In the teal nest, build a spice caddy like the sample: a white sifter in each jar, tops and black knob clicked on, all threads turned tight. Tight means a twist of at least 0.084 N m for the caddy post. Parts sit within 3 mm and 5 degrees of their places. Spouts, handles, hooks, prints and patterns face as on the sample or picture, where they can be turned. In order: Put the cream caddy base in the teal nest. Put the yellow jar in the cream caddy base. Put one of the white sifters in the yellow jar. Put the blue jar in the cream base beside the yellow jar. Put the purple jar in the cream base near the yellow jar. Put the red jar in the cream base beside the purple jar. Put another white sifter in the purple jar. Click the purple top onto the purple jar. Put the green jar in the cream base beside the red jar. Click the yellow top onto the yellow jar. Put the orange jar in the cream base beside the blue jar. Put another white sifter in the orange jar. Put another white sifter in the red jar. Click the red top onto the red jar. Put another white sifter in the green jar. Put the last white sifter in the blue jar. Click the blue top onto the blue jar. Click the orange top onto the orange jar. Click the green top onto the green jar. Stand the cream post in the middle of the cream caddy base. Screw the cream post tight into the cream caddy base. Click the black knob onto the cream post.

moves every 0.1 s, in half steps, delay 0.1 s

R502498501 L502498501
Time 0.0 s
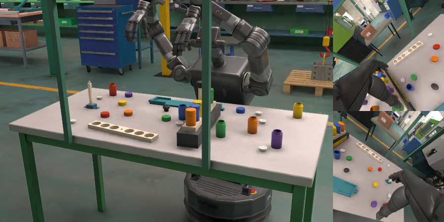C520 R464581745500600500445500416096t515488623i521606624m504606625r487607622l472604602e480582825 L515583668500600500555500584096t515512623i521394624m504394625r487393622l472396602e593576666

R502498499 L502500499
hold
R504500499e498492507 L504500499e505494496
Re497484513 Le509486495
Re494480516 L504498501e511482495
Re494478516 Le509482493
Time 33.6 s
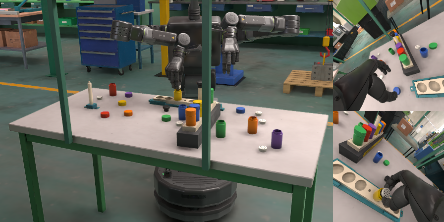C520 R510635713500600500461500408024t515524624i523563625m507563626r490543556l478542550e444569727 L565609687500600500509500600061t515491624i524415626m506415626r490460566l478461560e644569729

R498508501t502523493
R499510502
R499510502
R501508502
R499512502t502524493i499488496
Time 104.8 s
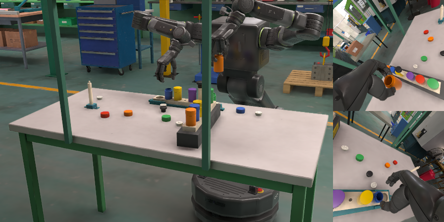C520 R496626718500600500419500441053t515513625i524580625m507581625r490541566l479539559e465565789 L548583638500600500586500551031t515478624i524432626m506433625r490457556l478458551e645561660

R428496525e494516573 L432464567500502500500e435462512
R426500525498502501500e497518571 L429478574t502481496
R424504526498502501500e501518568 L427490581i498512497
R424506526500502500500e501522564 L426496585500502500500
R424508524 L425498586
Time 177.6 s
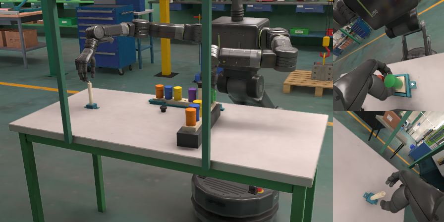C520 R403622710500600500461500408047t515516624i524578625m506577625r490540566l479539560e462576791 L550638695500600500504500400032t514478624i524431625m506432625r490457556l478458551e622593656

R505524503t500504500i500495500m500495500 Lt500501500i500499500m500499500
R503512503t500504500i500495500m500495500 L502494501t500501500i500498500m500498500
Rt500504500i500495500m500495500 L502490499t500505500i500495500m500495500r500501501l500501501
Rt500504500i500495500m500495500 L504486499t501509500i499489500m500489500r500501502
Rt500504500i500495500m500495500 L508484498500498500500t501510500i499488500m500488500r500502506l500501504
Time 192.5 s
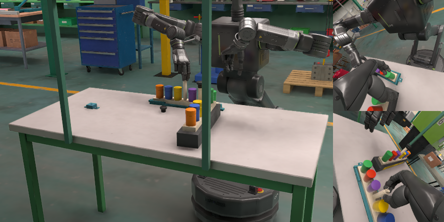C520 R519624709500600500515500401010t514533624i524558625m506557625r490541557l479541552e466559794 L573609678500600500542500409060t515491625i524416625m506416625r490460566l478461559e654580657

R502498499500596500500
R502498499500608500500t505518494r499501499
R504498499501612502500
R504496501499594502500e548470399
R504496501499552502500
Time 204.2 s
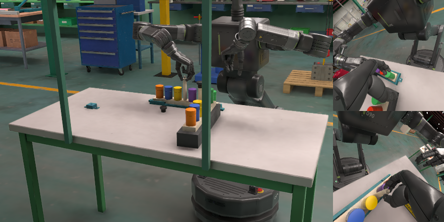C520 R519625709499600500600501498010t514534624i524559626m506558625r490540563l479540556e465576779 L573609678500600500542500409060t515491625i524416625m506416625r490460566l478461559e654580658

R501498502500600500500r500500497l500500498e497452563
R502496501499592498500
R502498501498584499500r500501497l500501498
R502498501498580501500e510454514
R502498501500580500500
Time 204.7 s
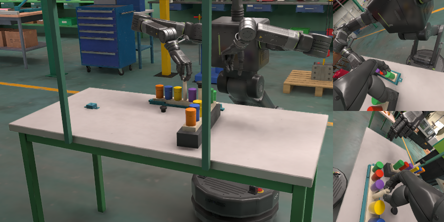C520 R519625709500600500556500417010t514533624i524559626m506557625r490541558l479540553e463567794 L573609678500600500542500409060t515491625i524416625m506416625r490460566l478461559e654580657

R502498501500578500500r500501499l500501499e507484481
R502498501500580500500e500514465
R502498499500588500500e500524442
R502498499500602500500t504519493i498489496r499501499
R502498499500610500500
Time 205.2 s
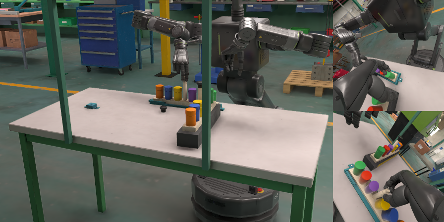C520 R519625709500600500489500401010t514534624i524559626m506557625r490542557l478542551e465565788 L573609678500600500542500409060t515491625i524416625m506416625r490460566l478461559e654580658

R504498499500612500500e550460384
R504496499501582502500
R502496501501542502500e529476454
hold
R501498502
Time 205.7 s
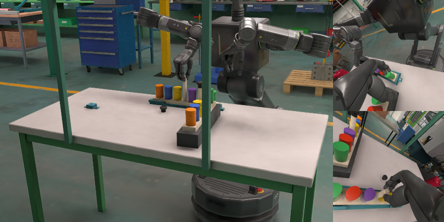C520 R519625709500600500425500434009t514534624i524559626m506558625r490542556l478542551e473558768 L573609678500600500542500409060t515491625i524416625m506416625r490460566l478461559e654580658

hold
R502498501501498502500t503512496i499492497m500495498
R502498501500496500500t501503499i500498499m500499499
R502498501500492500500t500499500i500501500m500501500
R502498501500490500500t500499500i499502500m500501500
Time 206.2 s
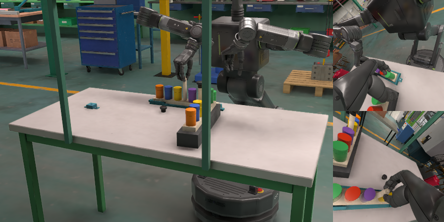C520 R519625709500600500425499434011t514533624i525559626m506558625r490542556l478542551e473558768 L573609678500600500542500409060t515491625i524416625m506416625r490460566l478461559e654580658

R502498501500486500500t500498500i499502500m500502500
R501498502500476500500t500498500i500502500m500503500
R501498502500458500500t501494500i500506500m500507500r500499502l500499501
R501498502502426499500t502494500r501497503l500499504e465522576
R499498502502404499500t501497500r500499506l500499503
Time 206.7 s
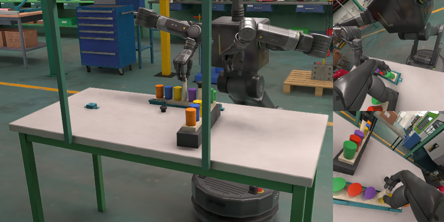C520 R519625709499600500439499421019t513529624i524564626m506563625r490542556l478541551e470560773 L573609678500600500542500409060t515491625i524416625m506416625r490460566l478461559e654580658

R499498504500398500500t501500500r500499504l501499505e471522596
R499498504498404499500
R501498502498410499500r500500502l501499504e491514555
R500498500500416500500r500500502
R500498500500420500500i500499500r500500502
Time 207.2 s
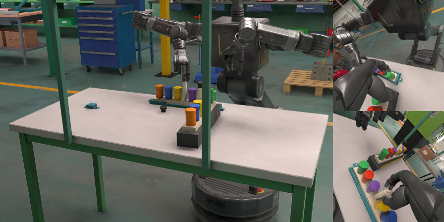C520 R519625709499600500517500401026t515527624i524567626m506567625r490540562l479539558e464565793 L573609678500600500542500409060t515491625i524416625m506416625r490460566l478461559e654580657

R500496500499418498500r500500502e490550494
R501498502500416500500r500500502e488576479
R499500502500408500500
R501502502500398500500
R502498501500390500500
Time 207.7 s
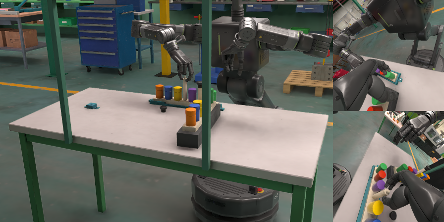C520 R519625709499600501579501438025t515527624i524566626m506567625r490540566l479539559e462578790 L573609678500600500542500409060t515491625i524416625m506416625r490460566l478461559e654580657

R502498501500386500500
R502498501500384500500
R502498501500384500500e537498402
R501498502500384500500e544484405
R501498502499384502500
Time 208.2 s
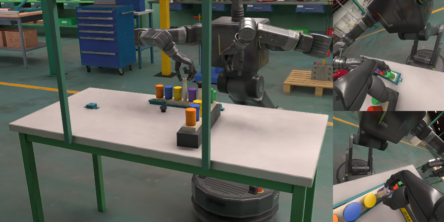C520 R519625709500600500595500531025t515527624i524566626m506567625r490540566l479539559e468583768 L573609678500600500542500409060t515491625i524416625m506416625r490460566l478461559e654580657

R501498502501400502500e544472429
R501498502501440502500
R499496502501478502500
hold
hold
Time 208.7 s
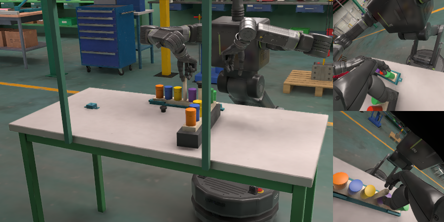C520 R519624709500600500555499584025t515527624i524566626m506567625r490540566l479539559e476579754 L573609678500600500542500409060t515491625i524416625m506416625r490460566l478461559e654580658

hold
hold
R501498502498504501500t500504500i500495500m500497500
R501500502498508501500t500505500i500494500m500495500
R499498502500512500500t500505500i500493499
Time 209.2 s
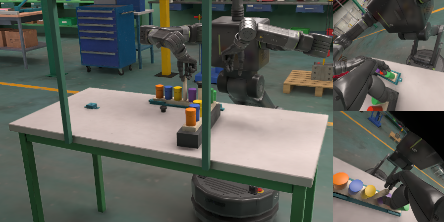C520 R519625709500600500556500583021t515529624i524564626m506565625r490540566l479539559e476579754 L573609678500600500542500409060t515491625i524416625m506416625r490460566l478461559e654580658

R499498502500514500500t500504500i500493499m500495500
R499498502500524500500t500504500i500498500m500495500e490496515
R499498502500538500500t500499500m500495500
R499498502500568500500m500495500
R501498502498596501500t501505499i499496499m500499499e462498573
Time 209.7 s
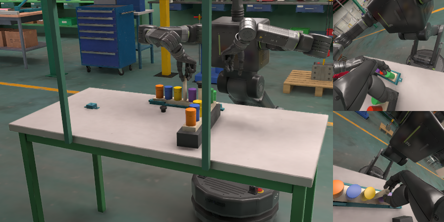C520 R519625709500600500574500568013t514531625i524560626m506558626r490540566l479539559e474578758 L573609678500600500542500409060t515491625i524416625m506416625r490460566l478461559e654580657

R499500504498610501500t502514496i499493498m500497498r500501498l500500498
R499498504498608499500t502520494i498490497m500495497r500500497e464490593
R501498504499584498500t503520493i498489496m500492496r500500497l501500497
R501498502499558498500r500500497
R502498501499542498500r500500497l501501498
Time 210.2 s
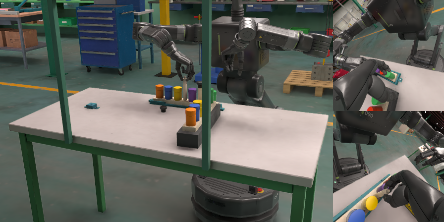C520 R519625709499600500600501496010t514534624i524559626m506558625r490540563l479539557e465577777 L573609678500600500542500409060t515491625i524416625m506416625r490460566l478461559e654580658

R501498502498538501500r500500497l501501498
R502498501498538501500r500500497l500500498e496488528
R502498501500540500500l500500498
R501498502500560500500r500501497l500500498
R501498502500580500500e500456550
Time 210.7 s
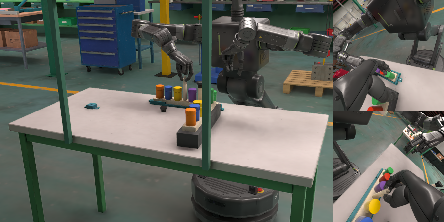C520 R519625709500600500590500456009t514534624i525558626m507558625r490540559l479540553e463575785 L573609678500600500542500409060t515491625i524416625m506416625r490460566l478461559e654580657

R503498503498588501500
R502498501498584501500t505519493r500501499l500501499
R502498501499580498500
R502498501499578498500
R504498501500580500500r499501499l500501499e503496481
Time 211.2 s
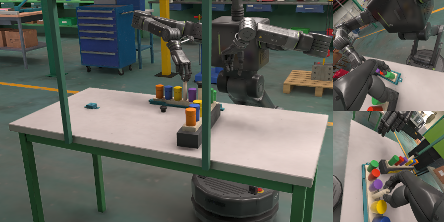C520 R519625709500600500545500411009t514534624i525558626m507558625r490542557l479541552e464565794 L573609678500600500542500409060t515491625i524416625m506416625r490460566l478461559e654580658

R504498501501580502500e500512463
R504498499500588500500
R504498499500598500500
R504498499500606500500
R504498499501610502500e546464385
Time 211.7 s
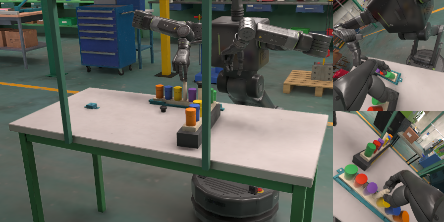C520 R519625709500600500472500404009t514534624i525558626m507558625r490542556l478542551e466563784 L573609678500600500542500409060t515491625i524416625m506416625r490460566l478461559e654580658

R504496499501586502500
R504496499501544502500
hold
hold
hold
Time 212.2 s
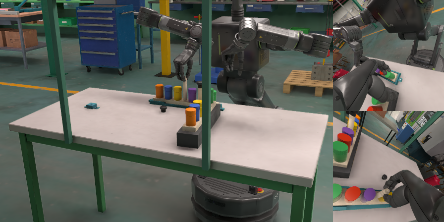C520 R519625709500600499425499434009t514534624i525559626m506558625r490542556l478542551e473558768 L573609678500600500542500409060t515491625i524416625m506416625r490460566l478461559e654580658

Rt506518494i497489496r500501500
Rt504513496i498492497m499494497
R502498499500496500500t501504499i499498499m500498499r500500499
R502498499500492500500t500499500i500501500m500501500r500499500
R502498501502490499500t500499500i500501500m500501500
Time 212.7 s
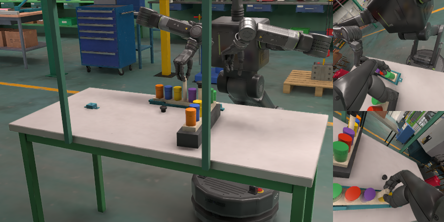C520 R519625709500600499426499433011t514533624i525560626m506559625r490543555l478542551e473558768 L573609678500600500542500409060t515491625i524416625m506416625r490460566l478461559e654580658

R502498501502488499500t500498500i500501500m500502500
R502498501502478501500t500498500i500502500m500502500
R502498501501460502500t501494500i500507500m501507500r500500502l500499501
R501498502500430500500t502494500i500506500m500507500r500499506l501497503e468522571
R499500504502406499500t502496500i499504500m500504500r500499505l501498505
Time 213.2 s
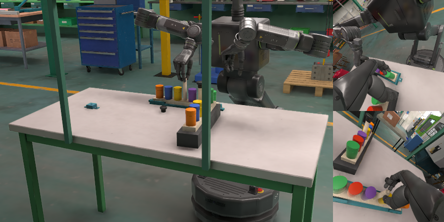C520 R519625709499600500444500417022t514528624i525565626m507564625r490542557l478541551e471560773 L573609678500600500542500409060t515491625i524416625m506416625r490460566l478461559e654580658

R497500505500400500500t501500500e471524596
R497498503500402500500r500500502l500500502
R498496501499410498500i500499499r500500502l500501503e491514555
R500496500499416498500r500500502
R500498500499420498500r500500502
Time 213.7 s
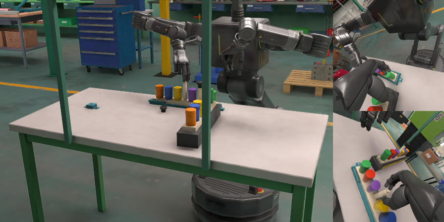C520 R519625709499600501523501403025t515527624i524567625m506567625r490541563l478540557e464565792 L573609678500600500542500409060t515491625i524416625m506416625r490460566l478461559e654580657

R500498500500418500500r500500502l500500501e490548494
R501498502500416500500r500500502e490570478
R501500502500412500500l500499501e493574462
R501500502500400500500r500499501
R501500502500390500500
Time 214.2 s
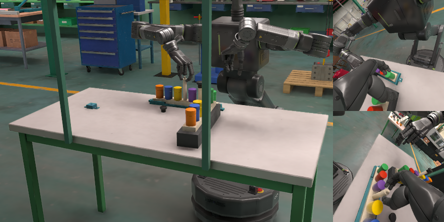C520 R519625709499600501583501444025t515527624i524566625m506567625r490541565l478539559e462578790 L573609678500600500542500409060t515491625i524416625m506416625r490460566l478461559e654580658

R502498501500386500500e521518411
R502498501500384500500
R502498501500384500500e535498405
R501498502500386500500e542488405
R501498502501386502500
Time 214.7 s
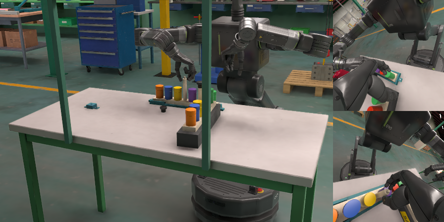C520 R519625709500600500592500539025t515527624i524566625m506567625r490540566l478539559e468583768 L573609678500600500542500409060t515491625i524416625m506416625r490460566l478461559e654580658

R501498502501396502500e545472425
R501498502501434502500
R499496502499474502500
hold
hold
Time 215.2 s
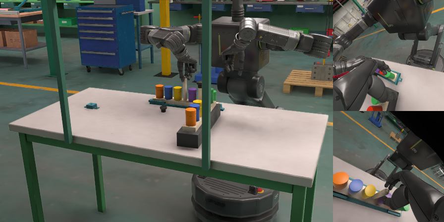C520 R519625709500600500554500584025t515527624i524566625m506567625r490540566l478539559e476579754 L573609678500600500542500409060t515491625i524416625m506416625r490460566l478461559e654580657

hold
hold
R501498502500504500500t500503500i500498500m500497500
R501498502500508500500t500504500i500497500m500495500
R499498502500512500500t500504500i500497500m500495500
R499500502500516500500t500504500i500497500m500495500e494494510
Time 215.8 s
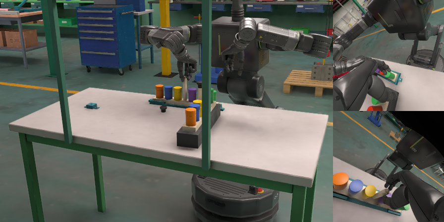C520 R519625709500600500557500582020t515529624i524565625m506564625r490540566l478539559e476579754 L573609678500600500542500409060t515491625i524416625m506416625r490460566l478461559e654580657

R501498504500524500500t500503500i500497500m500495500
R501498504500538500500t500503500i500496500m500495500
R499498502498566501500t500499500i500496500m500499500
R499500502498594501500t500501500i500500501m500499500e463500569
R499498502498608499500t501510497i499498499m500495498r500500499
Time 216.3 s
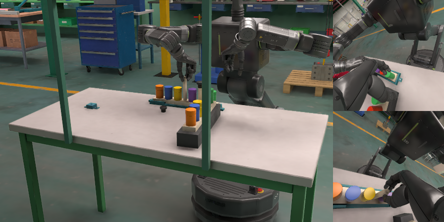C520 R519625709499600500579501562013t515531625i524560625m506558626r490540566l478539559e472579760 L573609678500600500542500409060t515491625i524416625m506416625r490460566l478461559e654580658

R499498504499610498500t502518494i498494497m499491496r500500497l501501497e464490593
R499498504499610498500t503523492i498490496m499489495
R501498502498608501500r500500497
R502498501498592499500i498489497r500500497l501500498e487480572
R502496501498576499500t502521492m500490495l500500498
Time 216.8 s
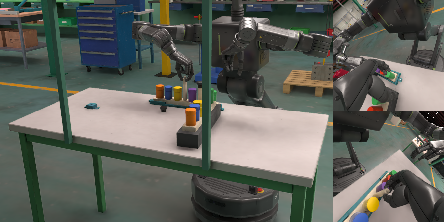C520 R519625709499600501598501480010t515534624i524560625m506557625r490540563l479540557e464576783 L573609678500600500542500409060t515491625i524416625m506416625r490460566l478461559e654580658

R502496501500566500500i498490496r500500497l500500498
R502498501500564500500
R502498501498564501500r500501497l500501498e503468526
R502498501498564501500
R504498501500564500500
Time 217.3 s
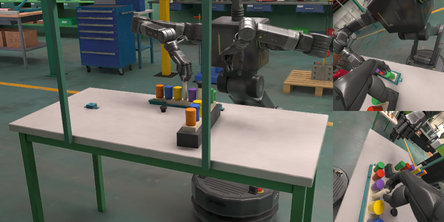C520 R519625709500600500562500421010t515534624i523560625m506557625r490540559l479540553e463570793 L573609678500600500542500409060t515491625i524416625m506416625r490460566l478461559e654580658

R504498501500564500500r500501499l500501498
R504498501500564500500e507474488
R504498501500564500500
R504498499500564500500r499501499
R504498499500566500500
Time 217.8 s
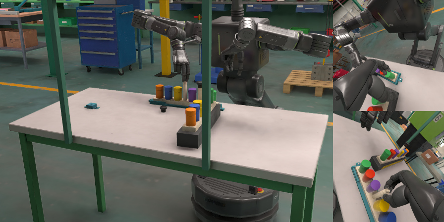C520 R519625709500600500511500401010t515534624i523560625m506557625r490541557l478542551e465563792 L573609678500600500542500409060t515491625i524416625m506416625r490460566l478461559e654580657

R504498499500566500500e516476446
R504498499501564502500
R504498499501564502500
R504498499501564502500e528474432
R504498499500564500500
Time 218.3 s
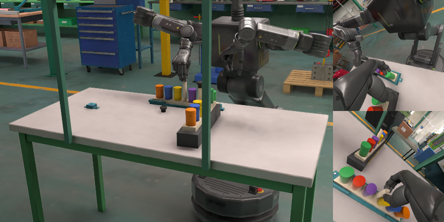C520 R519625709500600500456500410010t514534624i523560625m506557625r490542556l478542551e469558780 L573609678500600500542500409060t515491625i524416625m506416625r490460566l478461559e654580658

R504498499500560500500
R504498499501540502500
hold
R502498501500504500500
R502498501
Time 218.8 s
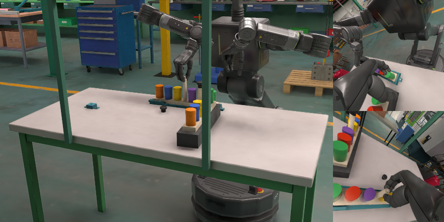C520 R519625709499600500425499434010t514534624i524560625m506558625r490542556l478542551e475555768 L573609678500600500542500409060t515491625i524416625m506416625r490460566l478461559e654580657

hold
R502498499502498501500t502510497i499495499m500494498
R502498499502494501500t499500500i500499500m500499500
R502498499500490500500t500499500i500501500m500501500
R502498501500490500500t500499500i500501500m500502500
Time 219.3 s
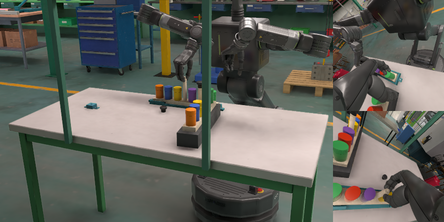C520 R519625709500600500426499433012t514533624i524561625m506558626r490542556l478542551e475555768 L573609678500600500542500409060t515491625i524416625m506416625r490460566l478461559e654580657

R502498501500482500500t501499500i500502500m500502500
R502498501500472500500t501498500i500503500m500503500e489502526
R501500502502448499500t501495500i500505500m500508499r500500503l500499503
R501498502502418501500t501494500i500503500r500499504
R499500502500400500500t501497500m500504500r501497504l501498506e461538596
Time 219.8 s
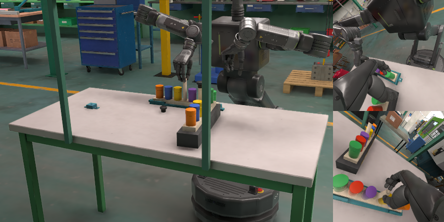C520 R519625709500600501448500414022t515529624i524566625m506565625r490542558l478541552e471556774 L573609678499600500542500409060t515491625i524416625m506416625r490460566l478461559e654580658

R497498503498402501500r500499505l500499503e473522589
R497498503500410500500m500499500r500500504l500500503
R501496502500416500500i500501500r500501503l500500502
R501498502499422498500r500500502
R500498500498426499500r500500502e495516512
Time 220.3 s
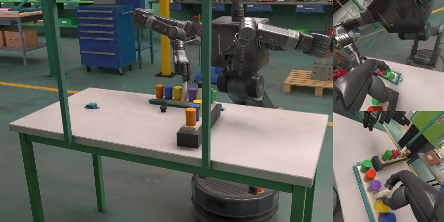C520 R519625709499600501526501403025t515527624i524567625m506567625r490541564l478540558e465562792 L573609678500600500542500409060t515491625i524416625m506416625r490460566l478461559e654580658

R498498501498424501500l501500501
R501498502500422500500
R502498501500418500500e494534471
R502498501500408500500l500499501
R501498502500394500500
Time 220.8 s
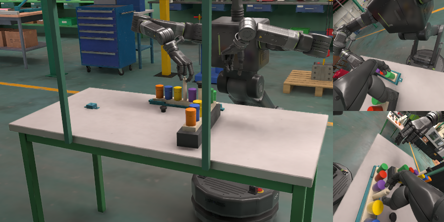C520 R519625709500600500581500441026t515527624i524567625m506567625r490540566l479540559e463569791 L573609678500600500542500409060t515491625i524416625m506416625r490460566l478461559e654580657

R501500504500386500500e515528413
R502498501500384500500
R502498501500384500500
R502498501501386502500e541508401
R501498502501386502500
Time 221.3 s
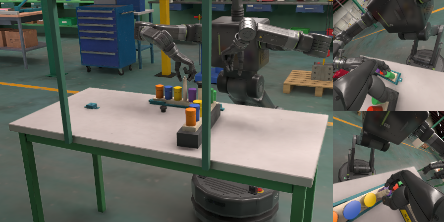C520 R519625709500600500594500535026t515527624i524567625m506567625r490540566l478539560e468576770 L573609678500600500542500409060t515491625i524416625m506416625r490460566l478461559e654580658

R501498502501390502500e547494418
R501500502501426502500
R499498502499468502500
hold
hold
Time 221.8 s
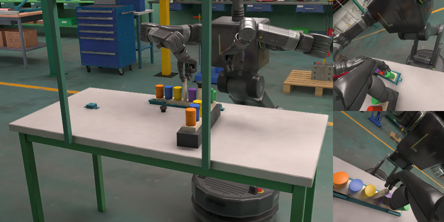C520 R519625709500600500555500584026t515527624i524567625m506567625r490540566l478539560e476576754 L573609678500600500542500409060t515491625i524416625m506416625r490460566l478461559e654580658

hold
hold
R501498502500504500500t500502500i500498500m500498500
R501498502500508500500t500504500i500495500m500495500
R499500502500512500500t500504500
R499500502500514500500t500504500i500495500m500495500
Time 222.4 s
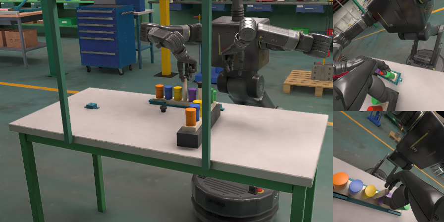C520 R519625709500600500556500583023t515528624i524566625m506566625r490540566l478539560e476576755 L573609678500600500542500409060t515491625i524416625m506416625r490460566l478461559e654580658

R501498502500524500500t500504500i500495500m500495500
R501498502500534500500t500504500i500495500m500495500
R499498502500546500500t500499500i499500500m500495500e481494535
R499498502498556501500t500505499i499497499m500498499
R501498502498560501500t501514496i499493498m500495497r500500498l501501498
